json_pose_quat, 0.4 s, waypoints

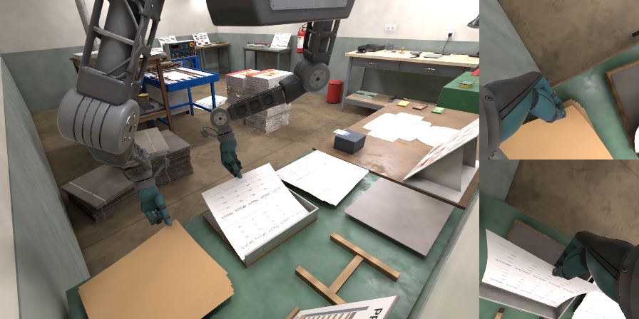R 144 33 954, -83 5 -56, 55 -14 -83, 0, tips 15 38 125, 17 51 126, 6 44 66, -10 42 59. L 168 314 888, -82 -7 -57, -56 -12 82, 0, tips 15 -35 125, 17 -49 125, 6 -43 74, -10 -40 66. Base. Camera -438 484 1465, 67 -53 -51, -64 -77 -4
{"right": {"position": [0.144, 0.033, 0.954], "rotation": [0.325, -0.674, -0.569, 0.340], "gripper": 0.000, "thumb": [0.015, 0.038, 0.125], "index": [0.017, 0.051, 0.126], "middle": [0.006, 0.044, 0.066], "ring": [-0.010, 0.042, 0.059]}, "left": {"position": [0.168, 0.314, 0.888], "rotation": [0.330, 0.674, -0.575, -0.327], "gripper": 0.000, "thumb": [0.015, -0.035, 0.125], "index": [0.017, -0.049, 0.125], "middle": [0.006, -0.043, 0.074], "ring": [-0.010, -0.040, 0.066]}, "base": [0.000, 0.000, 0.000]}

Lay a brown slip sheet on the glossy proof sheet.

{"right": {"position": [0.157, 0.032, 0.885], "rotation": [0.323, -0.676, -0.570, 0.336], "thumb": [0.015, 0.046, 0.123], "index": [0.018, 0.044, 0.123], "ring": [-0.010, 0.041, 0.059]}, "left": {"position": [0.172, 0.315, 0.912], "rotation": [0.331, 0.673, -0.574, -0.328], "thumb": [0.016, -0.046, 0.123], "index": [0.018, -0.044, 0.123], "middle": [0.006, -0.043, 0.070], "ring": [-0.010, -0.040, 0.061]}}
